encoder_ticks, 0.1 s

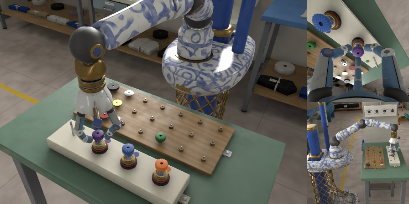R joints -19 59 -46 54 38 80 58, 668 -7 977, 0 -1 -100, 24 -97 1, 36, tips 0 -25 146, 23 13 146, -22 14 147. Torso joints 542. Base. Camera 1065 374 1498, -69 -38 -62, -50 87 2
1833,2717,1520,2662,2481,2958,2713,36,0,-25,146,23,13,146,-22,14,147,542,0,0,2048

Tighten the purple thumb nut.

1855,2700,1585,2660,2424,2943,2401,36,0,-26,146,23,13,146,-23,14,146,543,0,0,2048
